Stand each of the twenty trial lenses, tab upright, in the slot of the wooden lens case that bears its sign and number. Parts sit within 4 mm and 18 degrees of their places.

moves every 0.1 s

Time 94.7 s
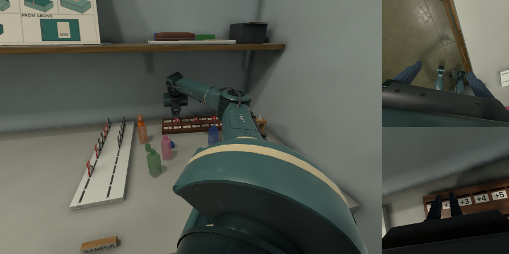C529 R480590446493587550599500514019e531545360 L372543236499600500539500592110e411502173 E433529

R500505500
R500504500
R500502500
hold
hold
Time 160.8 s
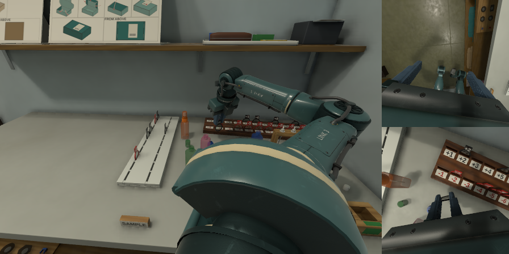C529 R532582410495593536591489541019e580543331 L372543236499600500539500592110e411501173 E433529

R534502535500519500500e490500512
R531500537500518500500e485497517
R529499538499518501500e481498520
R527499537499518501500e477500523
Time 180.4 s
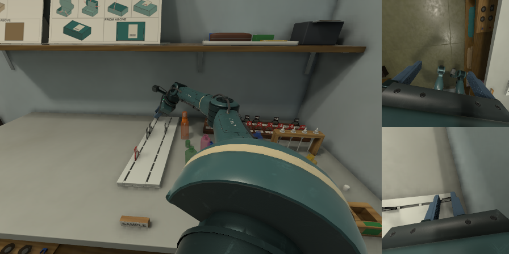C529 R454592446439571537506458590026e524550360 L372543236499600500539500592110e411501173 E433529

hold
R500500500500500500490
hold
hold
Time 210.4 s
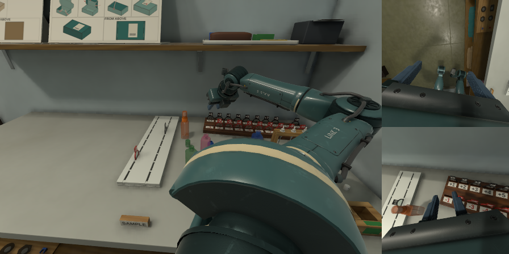C529 R523570419476573564594500534032e583539327 L372543236499600500539500592110e411501173 E433529

R456494462500480501500e504503494
R454496461500480501500e502503497
R453496462500480501500e500504501
R453498463500480501500e497504505
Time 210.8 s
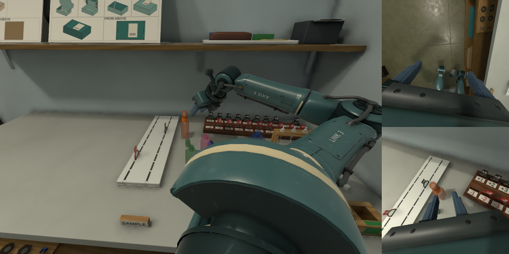C529 R504568403458573555580501560032e584540325 L372542236499600500539500592110e411501173 E433529

R452500464501480500500e494502509
R451503466501480500500e490503514
R451504468500481501500e489503516
R452507470500481501500e486505519
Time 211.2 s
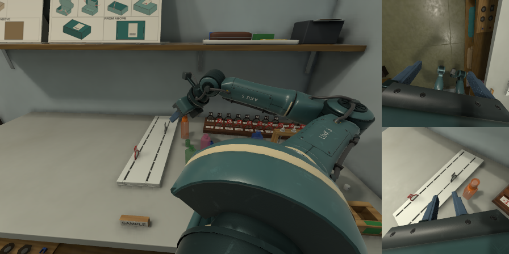C529 R486569390446572543563501578032e581541330 L372542236499600500539500592110e411501173 E433529

R453508472501480501500
R455510474501480501500
R458513476500480500500
R461515478500481500500
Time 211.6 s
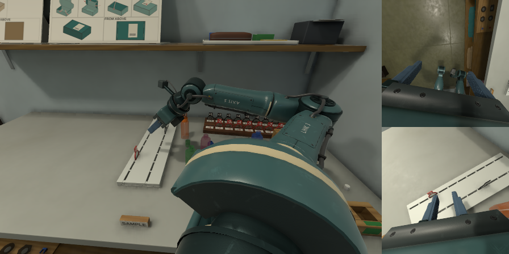C529 R465574378435572524535500594032e573542339 L372543236499600500539500592110e411501173 E433529

R465516481501481501500
R469515483501483501500
R473515486500485501500
R478515489500488500500
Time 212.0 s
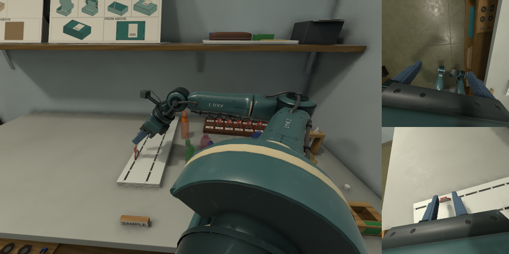C529 R452581371430571508511500599032e565543346 L372543236499600500539500592110e411501173 E433529

R484513493500492500500
R491508496500496500500
R497504499
R500502500
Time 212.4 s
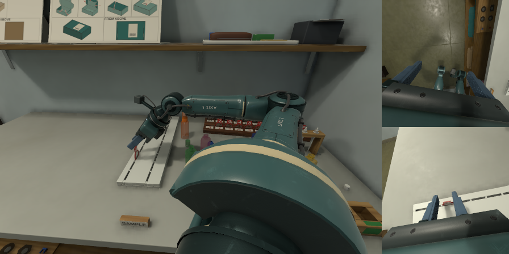C529 R449584369430571504506500600032e561543349 L372543236499600500539500592110e411501173 E433529

hold
hold
hold
R501507500
R502514500500500500495
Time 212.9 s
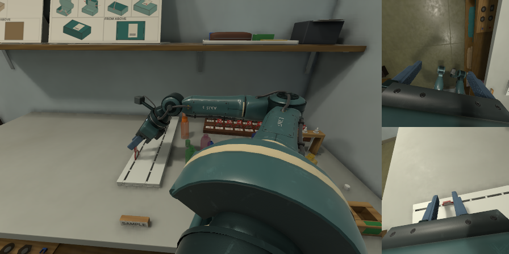C529 R449585369430571504506500600032e561543349 L372543236499600500539500592110e411501173 E433529

R502515500
R500510500
R500505500
R500502500
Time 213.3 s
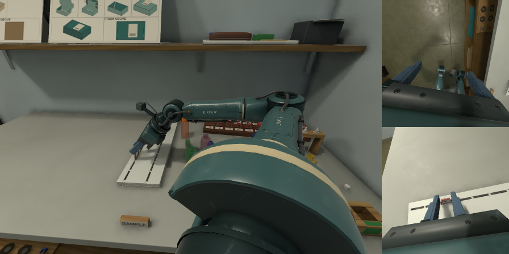C529 R449590369430571504506500600027e561543349 L372543236499600500539500592110e411501173 E433529

hold
R500500500500500500489
hold
hold
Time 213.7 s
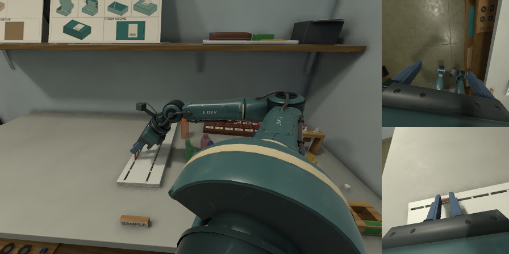C529 R449590369430571504506500600019e561543349 L372543236499600500539500592110e411501173 E433529

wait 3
R500498500
R500496500
R500489500
R500482500
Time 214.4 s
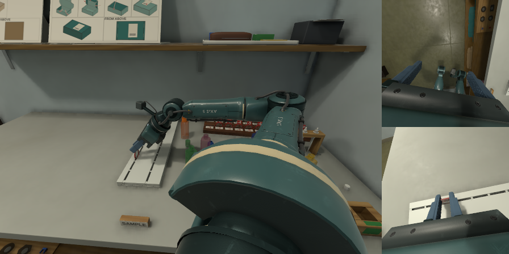C529 R449588369430571504506500600019e561543349 L372543236499600500539500592110e411501173 E433529

R500472500e501504500
R500464500
R500458500
R500457500
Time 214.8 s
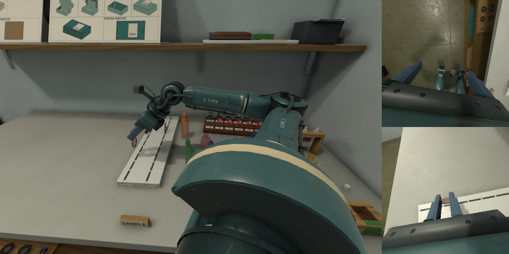C529 R449574369430571504506500600019e561543349 L372542236499600500539500592110e411501173 E433529

R500458500
R500463500
R500473500
R500483500
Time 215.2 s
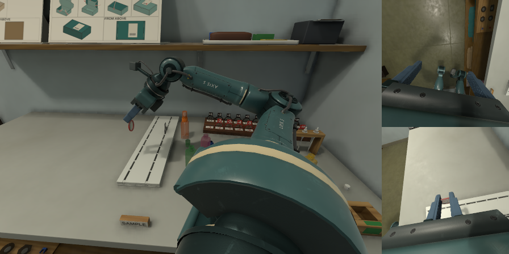C529 R449558369430571504506500600019e558543351 L372542236499600500539500592110e411501173 E433529

R500492500
hold
hold
hold
B496498496
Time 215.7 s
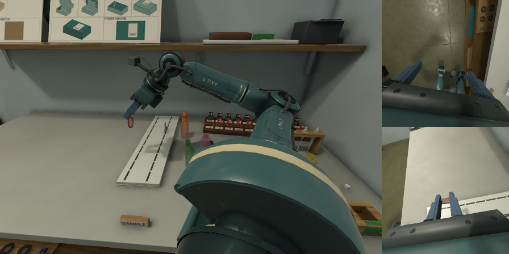C529 R449556369430571504506500600019e557543351 L372542236499600500539500592110e411501173 E433529

B485493486
B470487473
B457483463
B452481458
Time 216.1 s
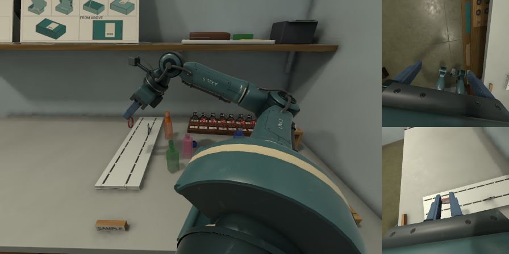C529 R449556369430571504506500600019e557543351 L372543236499600500539500592110e411501173 E433529

B454481460
B463484468
B478491481
hold
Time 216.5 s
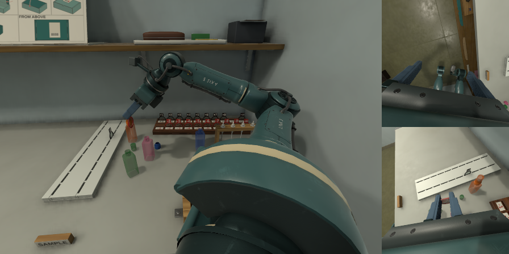C529 R449556369429570504506501600019e556543351 L372542236499600500539500592110e410501173 E433529

hold
hold
hold
hold
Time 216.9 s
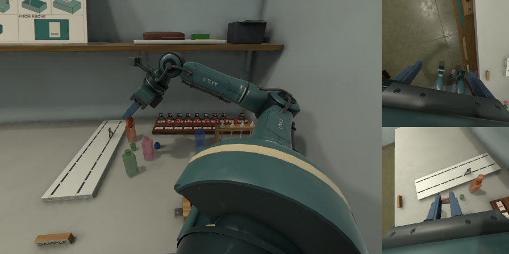C529 R449556369430571504506500600019e557543351 L372543236499600500539500592110e411501173 E433529

hold
R500501504500504500500
R500503509500509500500
R500504514500513500500
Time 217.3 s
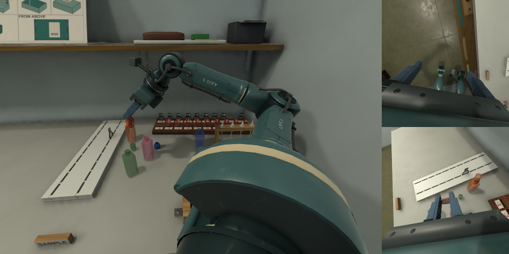C529 R449557371430571508512500599019e557543351 L372542236499600500539500592110e411501173 E433529

R500506518500515500500
R500507520500517500500
R500508522500519500500
R501509524500520500500
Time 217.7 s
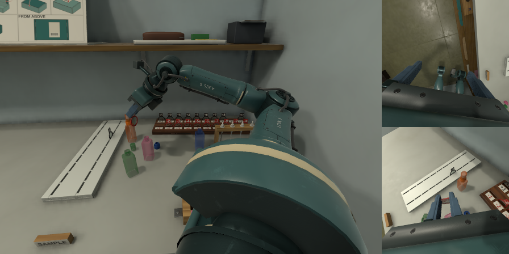C529 R449559378433571522532500595019e556543351 L372542236499600500539500592110e411501173 E433529

R501510526500520500500
R502511527500520500500
R502511528501520500500
R503511530501520500500
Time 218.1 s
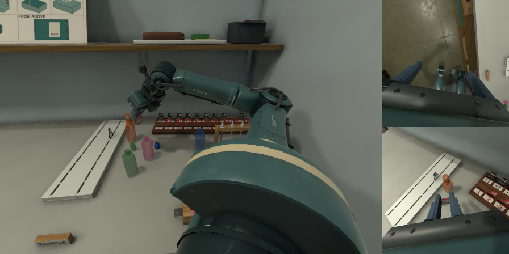C529 R450564390444571543561500579019e553543353 L372542236499600500539500592110e411501173 E433529

R504510530500519500500
R506510530500520500500
R507510530500520500500
R507510530500520500500
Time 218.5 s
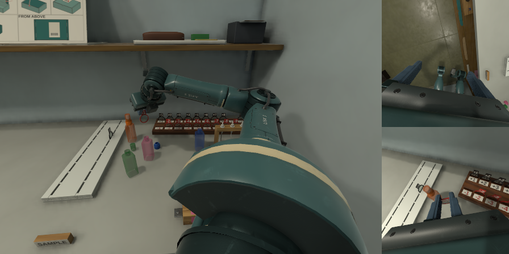C529 R452569403459571557581500558019e547543356 L372542236499600500539500592110e411501173 E433529

R508511529500520500500
R510511528500519500500
R511511527501519500500
R512511525501519500500
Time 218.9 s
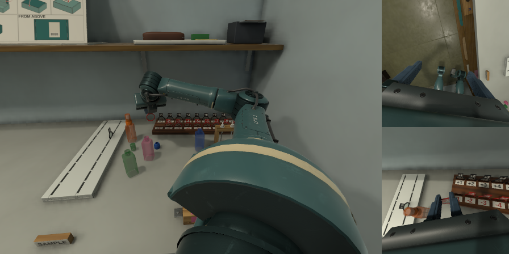C529 R456573415477571567594500533019e541545358 L372542236499600500539500592110e411501173 E433529

R511512523500519500500
R511510520500517500500
R510510517500515500500
R510509513500512500500
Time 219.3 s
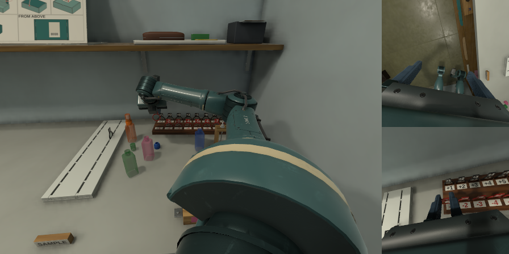C529 R460577423492571570599500511019e534547359 L372542236499600500539500592110e411501173 E433529

R508508510500508500500
R505505506500504500500
R501504502
hold
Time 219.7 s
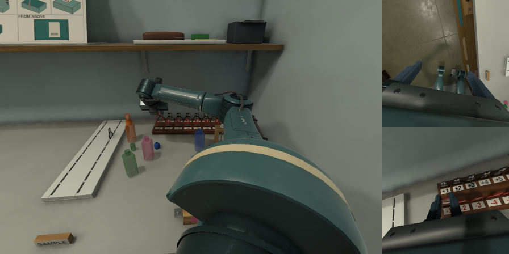C529 R463581427499571571600500501019e533547360 L372542236499600500539500592110e411501173 E433529

hold
hold
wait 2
R499499500
hold
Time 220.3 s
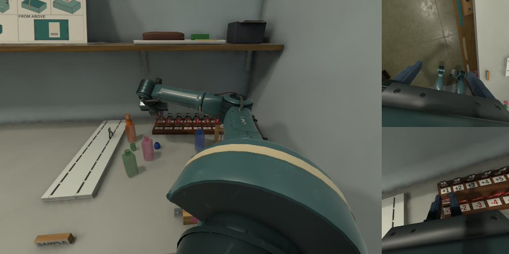C529 R462581427499571571600500501019e533547360 L372542236499600500539500592110e411501173 E433529

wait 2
R499501499
R498503498
R498504497
R499505498
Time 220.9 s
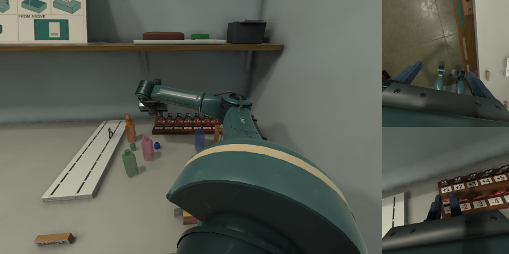C529 R462581426499571571600500501019e532548360 L372542236499600500539500592110e411501173 E433529

R500505499
R500505500
R500505500
R500506500
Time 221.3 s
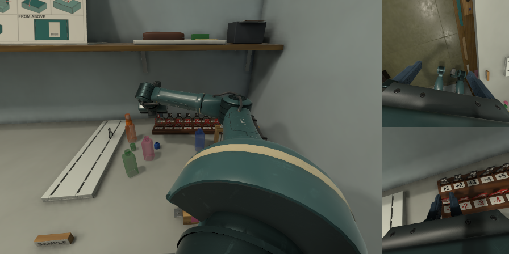C529 R462584426499571571600500501019e532548360 L372542236499600500539500592110e411501173 E433529

R500506500
R500505500
R500505500
R500505500
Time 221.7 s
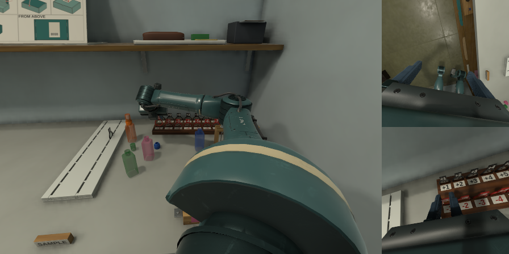C529 R462586426499571571600500501019e532548360 L372542236499600500539500592110e411501173 E433529

R500506500
R500506500
R500506500
R500505500
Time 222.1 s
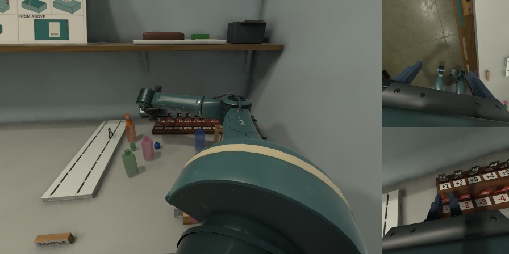C529 R462589426499571571600500501019e532549360 L372542236499600500539500592110e411501173 E433529

R500504500
R500503500
hold
hold
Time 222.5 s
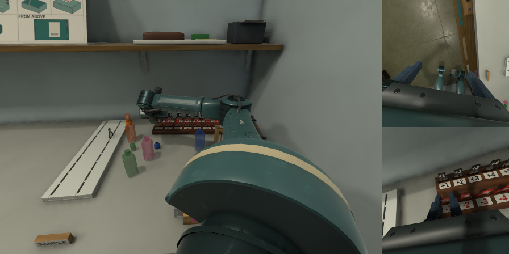C529 R462590426499571571600500501019e532549360 L372542236499600500539500592110e411501173 E433529

R500500500500500500509
hold
hold
hold
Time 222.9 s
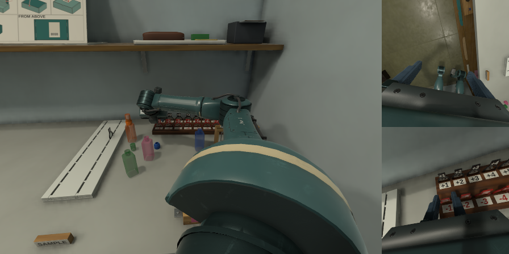C529 R462590426499571571600500501028e532549360 L372542236499600500539500592110e411501173 E433529

hold
hold
hold
hold
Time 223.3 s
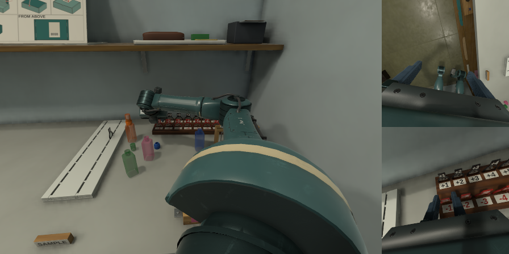C529 R462590426499571571600500501028e532549360 L372542236499600500539500592110e411501173 E433529

hold
hold
R500489500500500500504e500495501
R500478499500500500507
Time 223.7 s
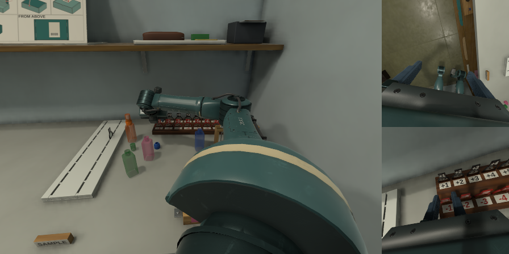C529 R462589426499571571600500501032e532548360 L372543236499600500539500592110e411501173 E433529

R499474493500496498500
R497479486499491496500
R494483479499488495500
R492485474499485494500
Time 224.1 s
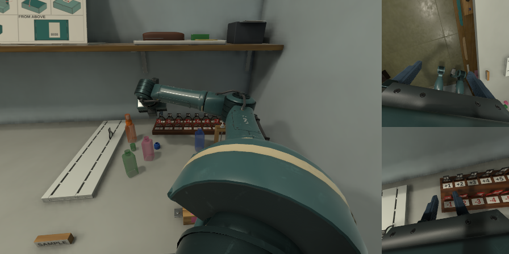C529 R460579421495571570599495512035e535546359 L372543236499600500539500592110e411501173 E433529

R490489470499483493500
R489491467498483492500
R487494465498483492500
R484496465498482492500
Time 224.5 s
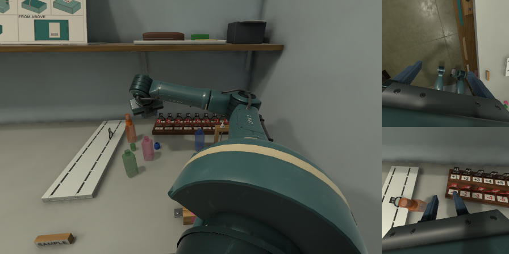C529 R456575407486574566592485536035e537545359 L372543236499600500539500592110e411501173 E433529

R482498465498482492500
R479499466499482492500
R477501469499482492500
R475502472498482492500
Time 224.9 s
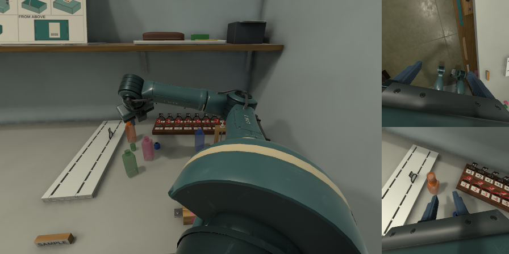C529 R447574393478577560577476559035e534546359 L372543236499600500539500592110e411501173 E433529

R473503476498482492500
R471504481498482493500e479498503 Le500500501
R470505487498482493500
R470505493498482492500
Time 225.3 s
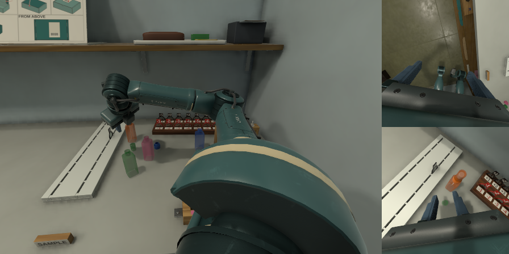C529 R437576385473581552559471576035e525545361 L372543236499600500539500592110e411501173 E433529

R470506500498482492500
R471505507499482493500
R473505513499482493500
R474505517499482492500
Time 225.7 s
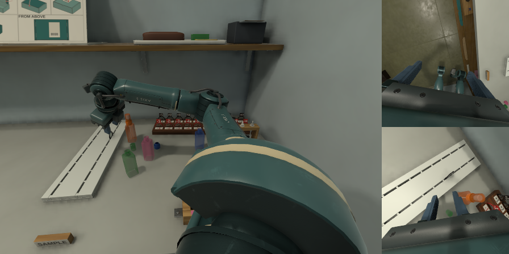C529 R423578386470586541530468590035e514546361 L372542236499600500539500592110e411501173 E433529

R477505521499483492500
R480505523499483493500
R484505523499484494500
R486504521499486494500
